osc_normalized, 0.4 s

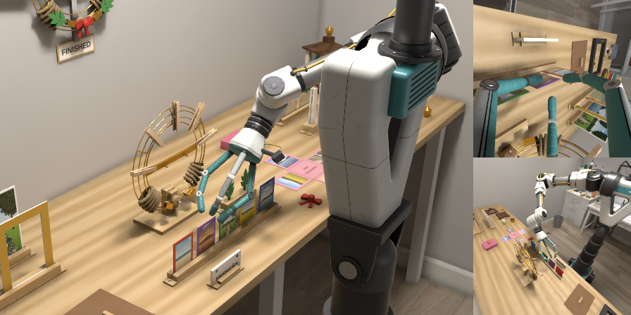R 420 -157 115, 4 74 -67, 51 56 65, 39, tips 0 -24 200, 23 14 200, -23 14 200. Base. Camera -356 941 938, 49 -75 -46, -83 -56 2

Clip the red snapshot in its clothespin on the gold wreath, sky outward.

[0.004, 0.052, -0.179, 0.000, 0.000, 0.000, 0.70, 0.000, 0.000, 0.000, -0.005, -0.003, 0.000, 0.005, -0.003, 0.000, 0.000, 0.000, 0.000]
